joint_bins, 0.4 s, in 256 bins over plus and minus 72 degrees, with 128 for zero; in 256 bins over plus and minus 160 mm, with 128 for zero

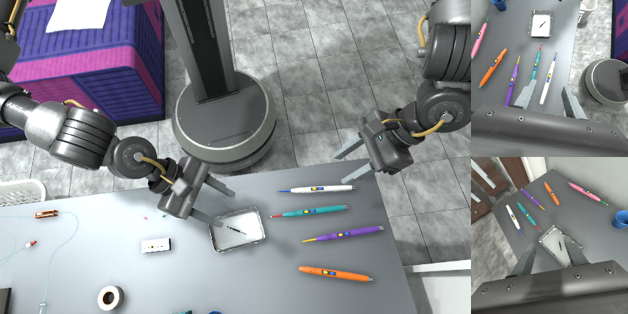R joints 84 29 -93 86 -38 -6 -91, 681 -65 105, 43 58 -69, 80 -60 0, 56. L joints 95 29 -108 61 -52 39 -147, 672 201 109, 4 -59 -81, -98 14 -14, 51. Torso joints 700. Camera 838 -17 699, -40 1 -92, 26 96 -10

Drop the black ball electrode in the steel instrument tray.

132 132 130 138 122 127 134 139 128 128 128 128 128 128 128 117 128
